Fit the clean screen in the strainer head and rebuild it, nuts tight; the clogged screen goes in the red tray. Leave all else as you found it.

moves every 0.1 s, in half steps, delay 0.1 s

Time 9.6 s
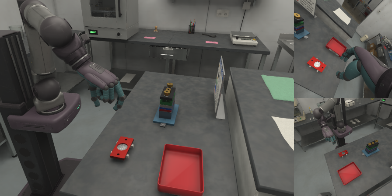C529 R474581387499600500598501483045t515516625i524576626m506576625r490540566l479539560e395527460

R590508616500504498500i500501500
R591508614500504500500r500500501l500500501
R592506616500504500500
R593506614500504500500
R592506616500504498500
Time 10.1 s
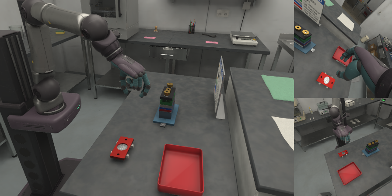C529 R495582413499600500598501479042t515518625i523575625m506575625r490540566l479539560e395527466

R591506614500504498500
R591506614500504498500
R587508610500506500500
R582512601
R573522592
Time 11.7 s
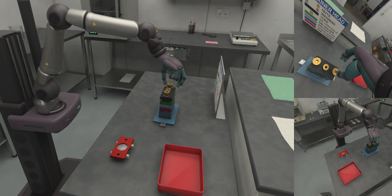C529 R529595455500600500597500476042t515518625i523575625m506575625r490540566l479539560e414531470

hold
hold
R496496498
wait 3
R494506499500524500500t500501500i500499500
R488514501500548500500
R483522504500574500500
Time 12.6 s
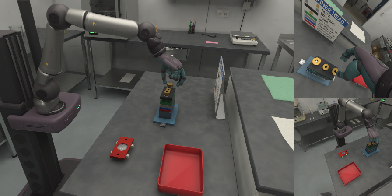C529 R529595455500600500596500473042t515518625i523575625m506575625r490540566l479539560e414531470

R481524504498590500500
R484524502498600498500
R486522501498600498500
R486522501498586498500
R488526501498568500500
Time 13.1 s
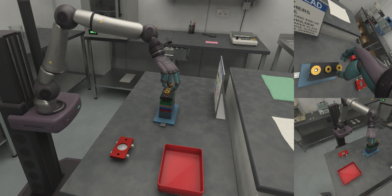C529 R526600456500600501559500420041t515519625i523574625m506575625r490540566l479539560e420535483

R490530501498542500500
R492532499t500506500i500495500m500495500
R494524499
R496516498t500505500i500495500m500495500
R498508498t500505500i500495500m500495500
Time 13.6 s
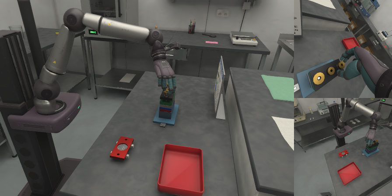C529 R524606456500600499538499408031t515524625i523570625m506570625r490540566l479539560e424537486

Rt500505500i500495500m500495500
Rt500505500i500497500m500495500
Rt500502500i500501500m500501500
Rt501512496i499493498m500494497r500500499l500500499
Rt502524491i498486496m500488495r500500497l500500497
Rt503532486i498481494m499483493l501500497
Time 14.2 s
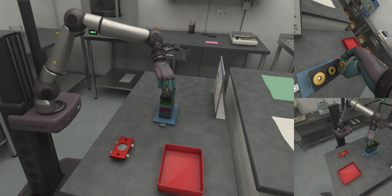C529 R524607456500600499538499408022t515530624i524566625m506567625r490540566l479539559e424537486

Rr500500497
Rt504531487m500483493r500500497l501501498
Rr500500497l501500498
Rr500500497l500500498
Rr500500497l500500498
R498498500502492500500
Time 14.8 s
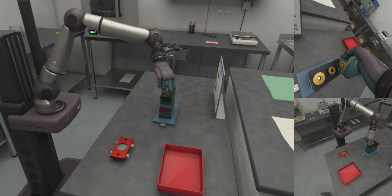C529 R524607456500600499538499408020t515530624i525564625m507566625r490540560l479540555e424537486

R496498500502476500500r500501498l500501498
R496498500500460500500
R498498500500448500500
R498498500500440500500m499485494r499501499l500501499
R498498500500434500500
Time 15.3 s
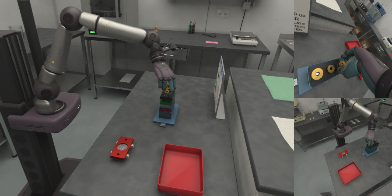C529 R524607456500600500557500418019t519530624i525565625m506564625r490541558l479541552e419534482

R498498500500424498500
R498500502502414498500t496531487m500488495r500501499
R498500502502404500500t493531486i497482493l500500499
R500500504500398500500t489530487i497481493m500490496r500501499
R500498504500394498500
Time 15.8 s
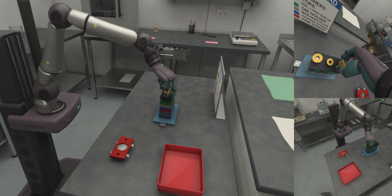C529 R524607455499600500592501460017t526532623i524567626m505561624r490542556l478542551e412531471

R498498504500392498500t488529487i497480493r500501499
R498498500502390498500i497481494m501487494
R498498496502386498500i497483494m501484493r500501500
R499498494502388498500
R499498494502416498500t504531487i498486495
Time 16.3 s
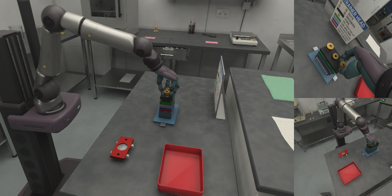C529 R524607456499600499594501534019t511530624i524563625m506566625r490543556l478541551e416534455

hold
hold
R500498496502494500500
hold
Rt504531487
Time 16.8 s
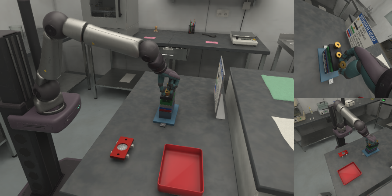C529 R524607456500600500580500560019t513530624i525563625m507566625r490543556l478541551e418536450

hold
R498498500
Rt505532487i497485495
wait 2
Rt503520493i498491497m499490496
Rt500503499i499499499m500498499
Rt500498500i500502500m500502500
Rt500497500i500504500m501504500
Rt500494500i500506500m500506500r500499501l500499501
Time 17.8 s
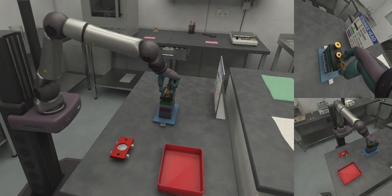C529 R524607456500600500580500560025t513527624i525566625m506568625r490543556l478541551e418536449

Rt501494500i499506500m500506500r500500503
Rt501496500i499503500m500501500r500498506l500499504
Rt501499500i499502500r500499503l501499503
R498498500500512500500t501496500i499507500m500503500r500497504l501499506
R502496500500542500500i500508500r500498504l501499504
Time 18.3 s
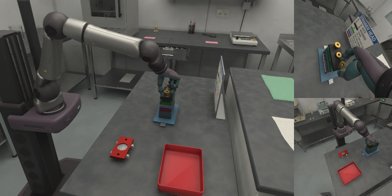C529 R524607455500600500580500560034t514522624i524571625m507572625r490541561l478540554e418536449

R504496500500574500500i500505500l501500504
R502496502500594500500i500500501m500501500r500500502
R506496497498602498500i500498500r500501501
R518494486498604498500i500498500r500501501
R531492475498592498500
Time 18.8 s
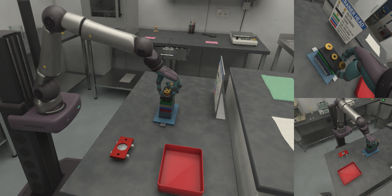C529 R525606455499600500600501510043t515518624i523576625m507576625r490540565l479539559e414532460

R536494466500564498500r500500501
R536496466
R537496474t500507500
R535498492t501513500
R529498515t504514500
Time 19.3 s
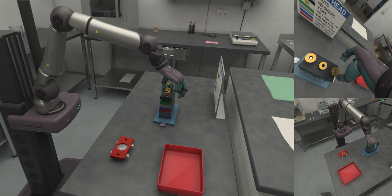C529 R531606450500600500597500475050t511510624i523575625m507576625r490540566l479539559e418533468

R517498534t506512500
R501498544t507508500
R485500547t508502500
R470502537t508496501
R461502522t506491501
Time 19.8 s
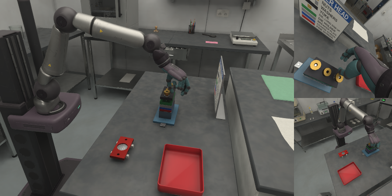C529 R534605456500600500597500475030t516530623i523575625m507576625r490540566l479539559e421534469

R462502498t502489502
R472500479t499490501
R488498463t497492501
R501500456t494494500
R515500453t491497500
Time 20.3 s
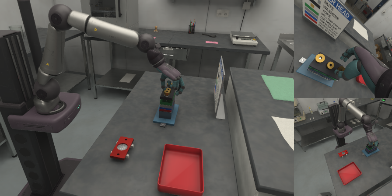C529 R529605455500600501597500475048t524512625i523575625m507576625r490540566l479539559e416532469

R526500461t490503500
R534500480t489511500
R534498502t493517499
R523498527t499517499
R508498541t504514499
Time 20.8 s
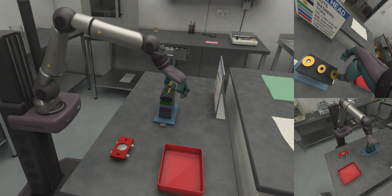C529 R534605450500600500597500475047t507514624i523575625m507576625r490540566l479539559e420534468

R489498545t507509500
R476500542t509503501
R465502531t510495502
R463502512t509488503
R467504488t505483503
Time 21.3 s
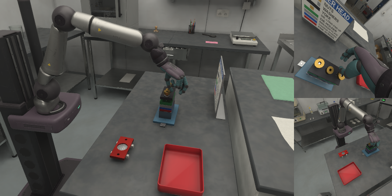C529 R531605458500600500597500475027t519534622i523575625m507576625r490540566l479539559e417533471

R477502467t500481503
R495502455t496483502
R509502453t492488501
R523502458t491494500
R531502471t490504500
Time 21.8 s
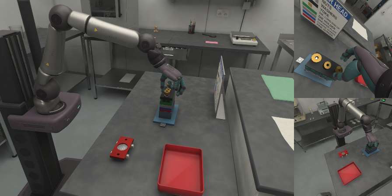C529 R529605453500600501597500475056t523505625i523575625m507576625r490540566l479539559e416532469

R533500493t490512500
R527500515t494518500
R514498536t500520500
R497498546t506517500
R481498546t511513500
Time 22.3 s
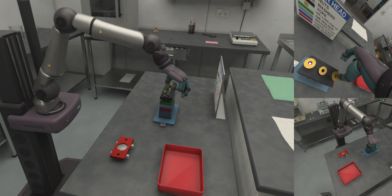C529 R534605452500600500597500475043t503517623i523575625m507576625r490540566l479539559e421535468

R470500541500500500500t514504500
R463500524t514495502
R460502500t511486503
R460502476t505481504
R465502466t500480504
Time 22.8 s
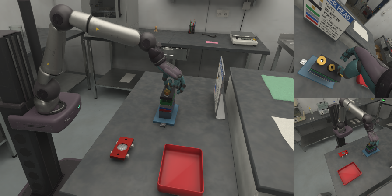C529 R529604457500600500597500475032t524528622i523575625m507576625r490540566l479539559e415532471

R477504471t495483502
R488500481t494490501
Rt494499500
Rt495505500
hold
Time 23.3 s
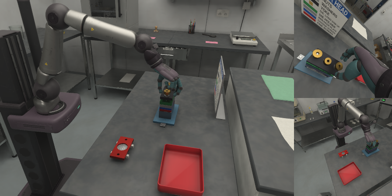C529 R526605453500600500597500475048t517513625i523575625m507576625r490540566l479539559e413531469

hold
R513498489
R530498479
R541498476t500501499
R540498480t500505499
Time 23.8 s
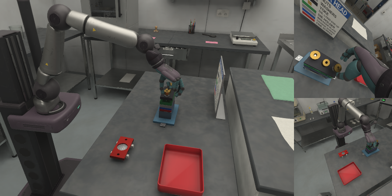C529 R528605451500600500597500475049t514512625i523575625m507576625r490540566l479539559e415532469

R535496496t502510499
R529496513t505511500
R517496528t506510500
R504498539t507507500
R489500543t507502500
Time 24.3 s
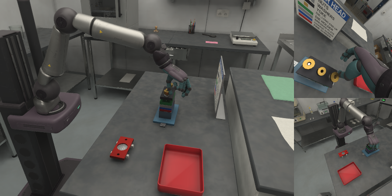C529 R535604452500600500597500475035t512525623i523575625m507576625r490540566l479539559e421535469

R478500542t507497501
R469500531t506492501
R464502516t503489502
R466500496t500489501
R474498483500502500500t498493501
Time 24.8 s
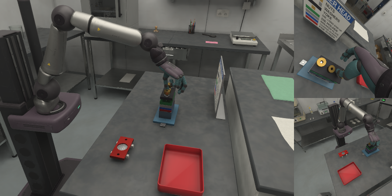C529 R530605458500600500597500475041t520519624i523575625m507576625r490540566l479539559e417532471

R476496481500528500500t496497500
R471496489500562500500t495499500
R470496497500594500500t495501500
R476498499500618500500t497502500
R486502499498620498500t499502500
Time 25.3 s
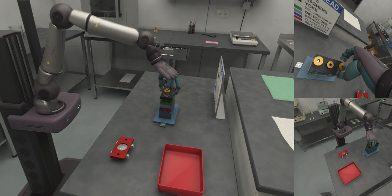C529 R525605456499600501578501437044t515517625i523575625m507576625r490540566l479539559e416532479

R494502497496588498500
hold
R496498498498518500500
hold
hold
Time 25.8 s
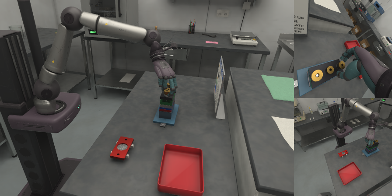C529 R524605456500600500548500412043t515518625i523575625m507576625r490540566l479539559e421536486

R496500498500498500500t500503500i500498500m500498500
R496500496500496500500t500505500i500495500m500495500
Rt500505500
R496498498500496500500t500505500i500495500m500495500
R498498498500494500500t500505500i500496500m500495500
R498498498500486500500t500505500i500495500m500495500
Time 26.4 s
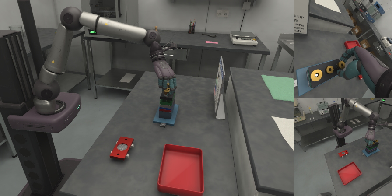C529 R524605455500600500550500413032t515523625i523570625m507570625r490540566l479539559e421536485

R498498498502454500500t500505500i500495500m500495500
R498498498502420500500t500501500i500495500m500495500
R496498498502396500500t500502499i500499500m500499500
R496498498500388498500t500509498i500497499m500497499r500500499l500500499
R498498500500388498500t500516496i499494498m500495498r500500497l500500497
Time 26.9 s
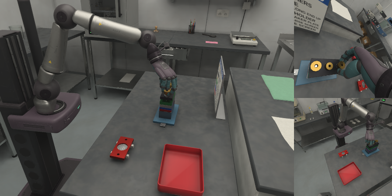C529 R524605455499600501582501443024t516526625i524565626m506565626r490540566l479539559e414531476

R498498498500390498500t501518495i499492498m499492497
R498498498500390498500r500500497l501500497
R500498498500388498500t501517495i499490497m500491496r500500497
R500498498502386498500r500500497l501501498
R500498500502380498500t500517495i498490497r500500497l500500498
